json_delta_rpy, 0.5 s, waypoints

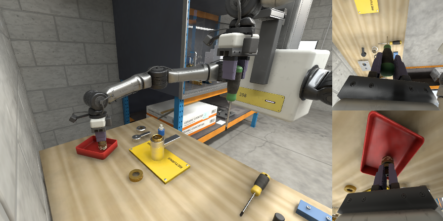R 709 -313 64, 0 0 -100, -29 -96 0, 9. L 393 69 366, -1 2 -100, -99 12 1, 28. Base. Camera 804 343 426, -52 -78 -36, -84 55 2

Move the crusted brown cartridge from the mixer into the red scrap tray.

{"right": {"position": {"x": 0.1, "y": -0.1, "z": -0.3}, "grip": 0.31}, "left": {"position": {"x": 0.1, "y": -0.4, "z": 0.4}, "grip": 0.00}, "base": {"forward": -0.1, "left": 0.1, "turn_left": 0.0}}
